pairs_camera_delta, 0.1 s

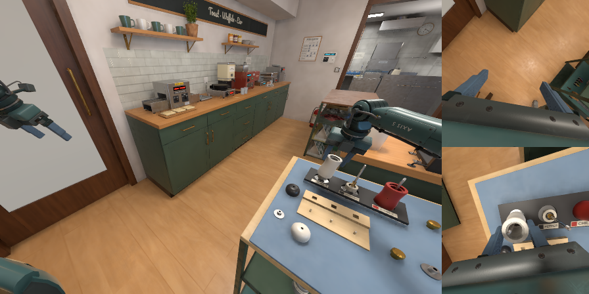R 434 49 566, 3 74 67, 78 40 -48, 49. L -590 -40 515, 8 60 80, 98 8 -16, 110. Base. Camera 1312, 0 -86 -51

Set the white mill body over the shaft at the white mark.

R: position x=+0 y=+2 z=+1 rotation rx=+0.2 ry=-0.3 rz=+0.4 grip=-10 | L: position x=+0 y=+0 z=+0 | base forward=+0 left=+0 turn_left=+0.0
